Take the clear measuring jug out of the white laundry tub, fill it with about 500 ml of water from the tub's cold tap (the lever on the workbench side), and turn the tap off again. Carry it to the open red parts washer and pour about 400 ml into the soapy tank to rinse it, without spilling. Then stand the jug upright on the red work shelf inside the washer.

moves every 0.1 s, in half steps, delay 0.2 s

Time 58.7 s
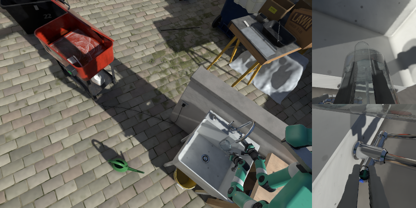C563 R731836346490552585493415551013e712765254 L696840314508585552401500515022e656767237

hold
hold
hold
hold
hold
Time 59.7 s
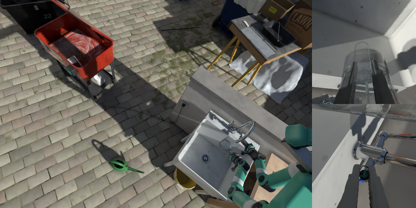C563 R731836346490552585493415551013e712765254 L696840314508585552401500515022e656767237

hold
hold
hold
hold
hold
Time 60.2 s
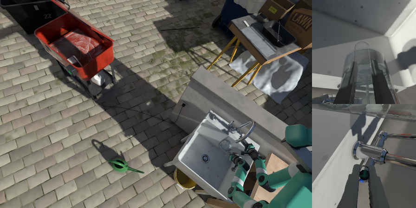C563 R731836346490552585493414551013e712765254 L696840314508585552401500515022e656767237

hold
hold
hold
hold
hold
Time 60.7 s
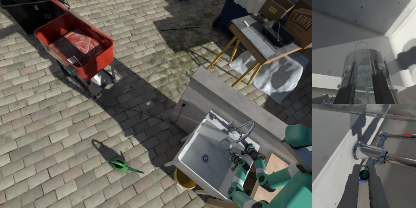C563 R731836346490552585493414551013e712765254 L696840314508585552401500515022e656767237

hold
hold
hold
hold
hold
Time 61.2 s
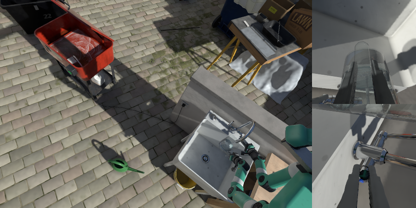C563 R731836346490552585493414551013e712765254 L696840314508585552401500515022e657767237

hold
hold
hold
hold
hold
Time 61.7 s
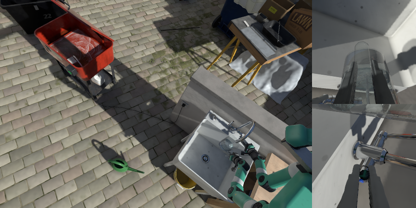C563 R731836346490552585493414551013e712765254 L696840314508585552401500515022e657767237

hold
hold
hold
hold
hold
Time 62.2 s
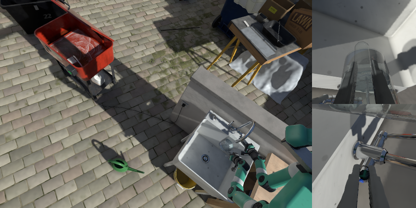C563 R731836346490552585493414551013e712765254 L696840314508585552401500515022e657767237

hold
hold
hold
hold
hold
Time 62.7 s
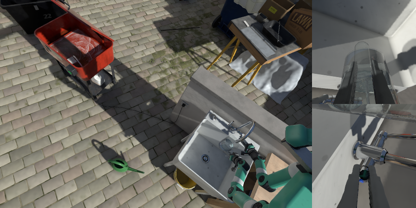C563 R731836346490552585493414551013e712765254 L696840314508585552401500515022e657767237

hold
hold
R500500500499502502500
R502496501498508515500
R504490505496520530500
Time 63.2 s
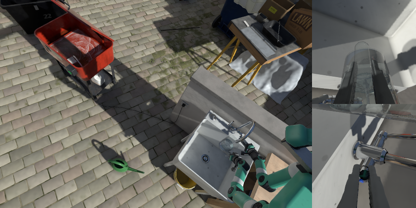C563 R731836346490552585493414551013e712765254 L696840314508585552401500515022e657767237

R508482510494536554500
R511476513490550573500
R514474515490556584500
R515474518491560590500
R517476519492562593500
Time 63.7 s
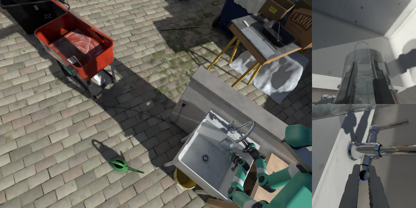C563 R732833347491552585527419552013e712765253 L696840314508585552401500515022e657767237

R519476523492562593500
R523476528494562594500
R527478532494564594500
R532480540495564592500
R536484546497562589500
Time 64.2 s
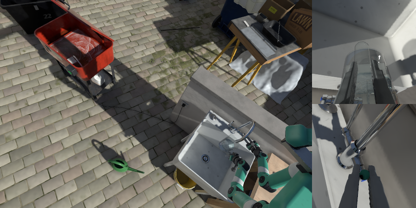C563 R736829351493552585585458533013e713765253 L696840314508585551401500515022e657767237

R537488547498552575500
R533494543499540557500
R522496529500526535500
R513498517
R510498511
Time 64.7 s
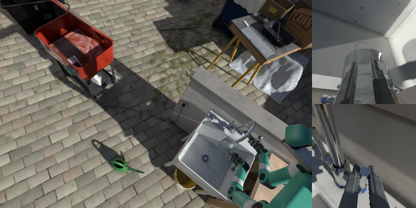C563 R741826358496553585600509499013e716767258 L696840314508585551401500515022e657767237

hold
hold
R508498510501500503530
hold
R508498510
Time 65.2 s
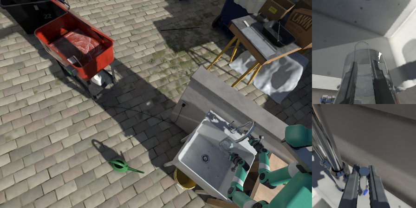C563 R741826358497552585599513495014e717767258 L696840314508585551401500515022e657767237

hold
hold
hold
R501500498
R501494491
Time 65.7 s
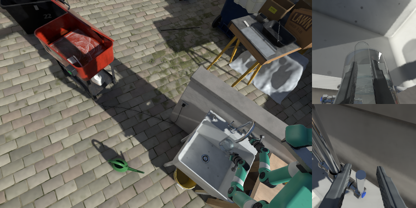C563 R743826360497552585599514495044e717767259 L696840314508585551401500515022e657767237

R500486477
R501472454
R503464435498500499500
R511468425493500491500 L495498497
R520480426487500486500 L487500495
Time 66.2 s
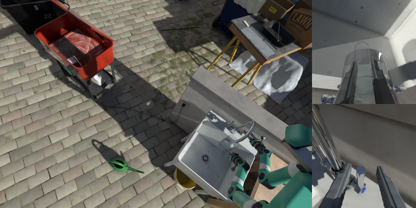C563 R743823355497552585599514495044e715766257 L696840314508585551401500515022e657767237

R534502430478498473500 L473506487
R549518432468498463500 L460512481
R563528428461498456500 L446518473504498498500
R572530424456498453500 L436522467505498499500
R579526416453500454500 L431524464
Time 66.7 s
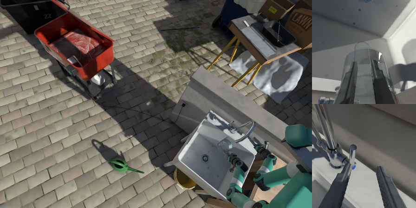C563 R749822341505562578600499495044e703763255 L692842312508585552401500515022e654768235

R582520411451502453500 L429524463504498500500
R584512403450504455500 L434524466
R585504399447506455500 L442520468504498500500
R587494391447506455500 L456514476
R589484388446508457500 L470508485
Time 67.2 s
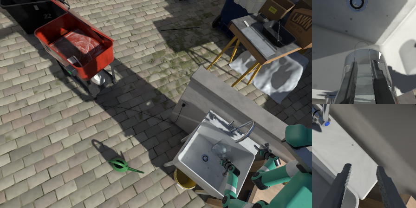C563 R764826324527578556595468500044e699762257 L679847305508585553401500514022e647769225

R588472382446510457500 L482502492
R582462379445512459500
R576452378444512460500
R569446383447512464500
R555450402455512469500
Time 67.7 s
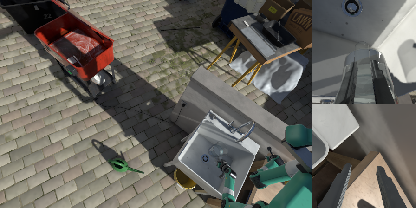C563 R780822302552582525582444511044e696761258 L674849302507584553401500514022e644770221

R541460426466510478500
R524476456480506486500
hold
hold
R501498498
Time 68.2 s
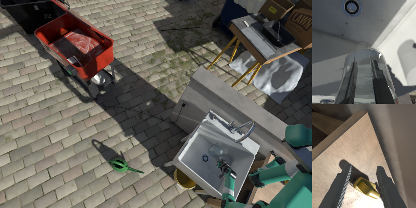C563 R789814286566575502573435522044e694760260 L674849302507584553401500514022e644770221

R500498500498500499500
hold
hold
hold
hold
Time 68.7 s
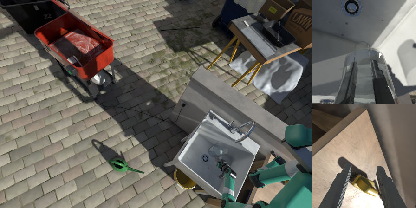C563 R789814286567574501572435522044e694760259 L674849302507584553401500514022e644770221

hold
L500496504
hold
hold
hold
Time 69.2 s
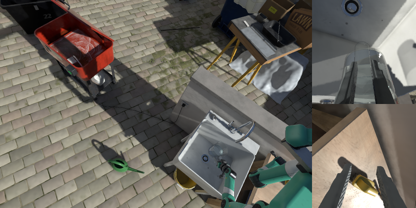C563 R789814286567574501572435522044e694760259 L674849302507585553401500514022e644770221

hold
R500498500 L500492500
R502486501e500486500 L500482500e498486496
R500470500e500470500 L500466500e499470497
R502452501e500454500 L499448502e498452496
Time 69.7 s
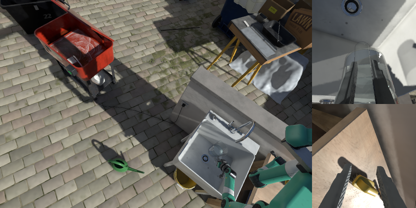C563 R789813286567574501572435522044e694760259 L674849302507584553401500514022e644770221

R500438500e500444500 L499432502e497446494
R500430500e497442501 L499426502e495442493
R500434500e498440499 L499428502e497442494
R499436502e498440499 L499434502e498442496
R499440502e500440500 L499436502e498442496
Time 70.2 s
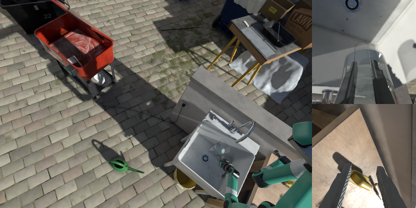C563 R789803286567574501572435522044e694752259 L674838302507584553401500514022e644761220

R499440502e500440500 L500436500e498440496
R500440500e500440500 L500434500e498440496
R500440500e500440500 L500436500e498440496
R500448500e502442501 L499444502e500440500
R502460501e503450499 L499458502e501448503
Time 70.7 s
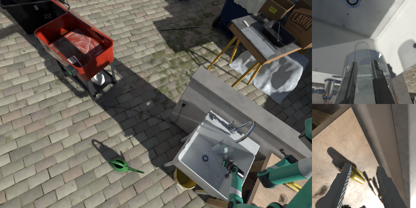C563 R789791286567574501572435522044e694740259 L674826302507585553401500514022e644750220

hold
hold
hold
hold
hold
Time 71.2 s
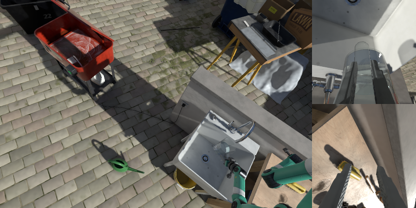C563 R789785286567574501572435522044e694731259 L674820302507585553401500514022e644741221

L500494500 B502502499
B504506498
R497500501 B506511497
B508515495
B511519493
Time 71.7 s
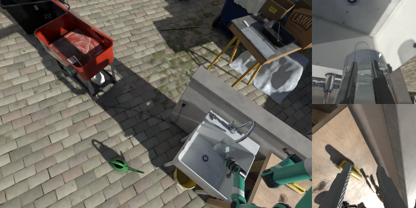C563 R788785286567574500573435522044e693731259 L672820302507584553401500514022e643741221

B513523492
B516527491
B518531490
B520535488
B522538487
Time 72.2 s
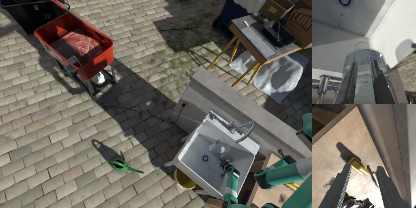C563 R776785282567574499573435520044e682731258 L661820302509585553401500517022e631741221

B524542486
B526545485
B528548484
B529551483
B531554482
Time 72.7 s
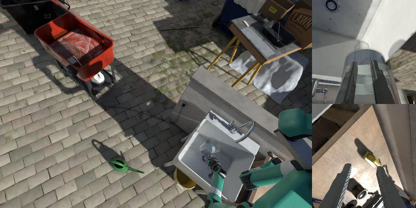C563 R753785276567575495574435517044e659731257 L639820302511585552402500521022e606741223

L499496502504500498500 B533556481
L499496502 B535558480
B536561479
B536563479
B537565478
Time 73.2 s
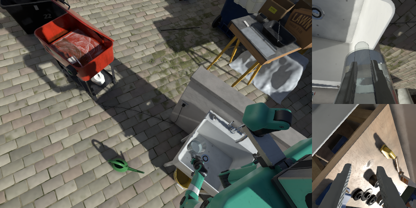C563 R722785271566575491575435512044e628731258 L610820304516584552404501528022e573741227

B539566478
B540567477
B540568477
B540568477
B541569477
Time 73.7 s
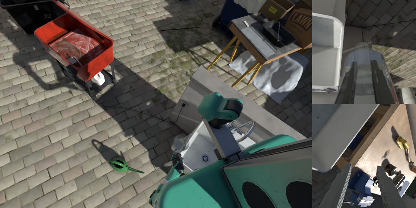C563 R685785266565575486576435506044e590731261 L576820308520584550406501535022e533741234

B541569476
B541570476
B541569476
B540569477
B540568477
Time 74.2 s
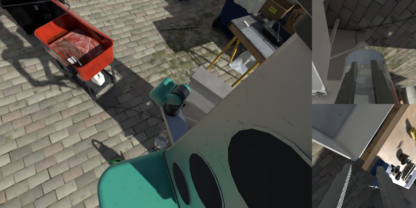C563 R646785265564575480576435499044e551731268 L541820315524584548410501543022e492741246

B539567478
B539565478
B538564478
B537562479
B535560480
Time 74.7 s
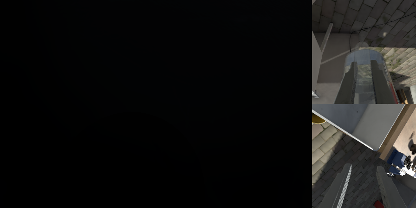C563 R608785267562575475576435493044e513731277 L507820325528584546414501550022e452741260

B533558480
B532556481
B531553482
B530550483
B528547484
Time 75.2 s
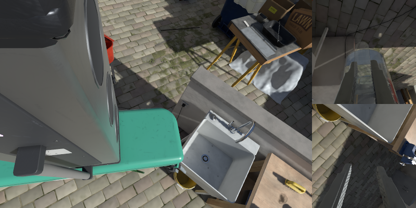C563 R574785271560575471575435488044e480731288 L478820336531584544417501556022e418741275

B525545485
B523541486
B521537487
B520533489
B517530490
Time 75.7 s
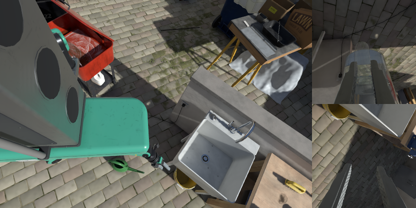C563 R549785275558575468574435484044e455731298 L456820346533584542420501561022e393741289

B515526491
B512522493
B510518494
B508514495
B506510497
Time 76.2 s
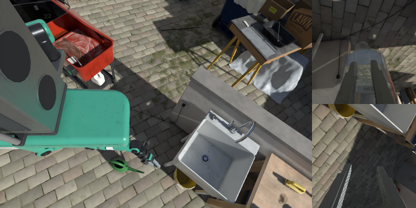C563 R534785279557574466574435482044e440731305 L444820353534584541422501563022e377741298

B503506498
B501503499
B502503499
B504507498
B507512496
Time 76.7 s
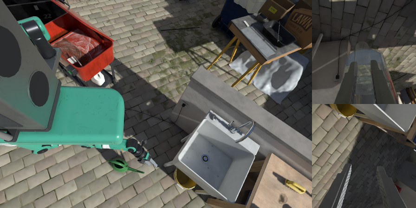C563 R530785280557574465573435481044e435731308 L441820355535584541423501564022e372741301

B509516495
B512520493
B514524492
B516528491
B518532490
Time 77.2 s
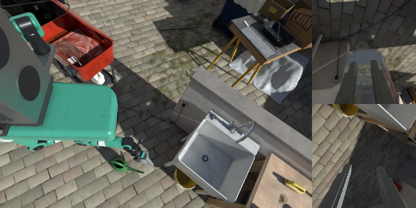C563 R523784282556574464573435480044e429731311 L434820358536584540424501565022e366741305

B520536488
B522539486
B524542485
B527545485
B529549484
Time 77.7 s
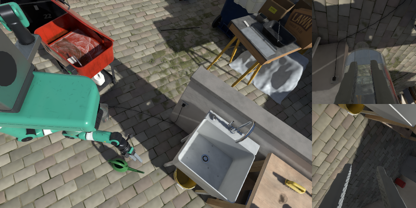C563 R504785288555574462572435477044e413731320 L419820367537584539427501568022e349741317

B530552483
B531555481
B533557481
B535559480
B536561479
